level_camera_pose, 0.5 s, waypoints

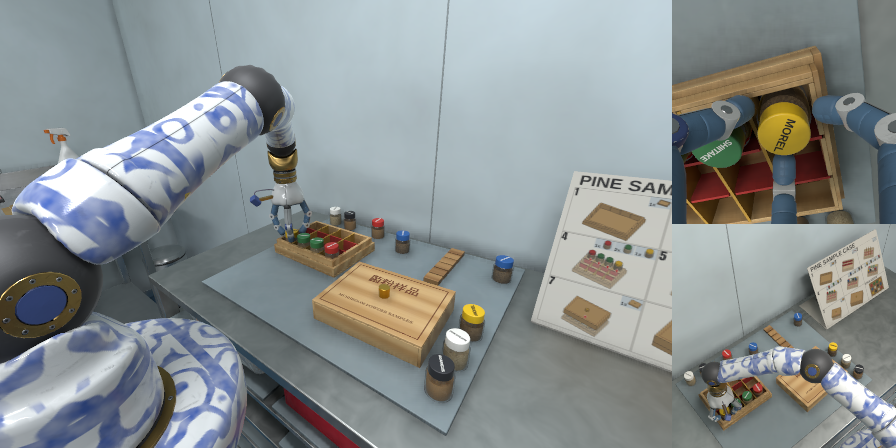R -141 365 807, 0 100 1, -7 -1 100, 47, tips 0 -32 147, 27 16 146, -27 16 147. Base. Camera 1282, -2 39 92, 100 5 0
R465591452500600501493499600047t500500500i500500500m500500500 B500500500

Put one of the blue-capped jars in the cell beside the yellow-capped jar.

R469584451501600503491498600048t500499500i501501500m499501500
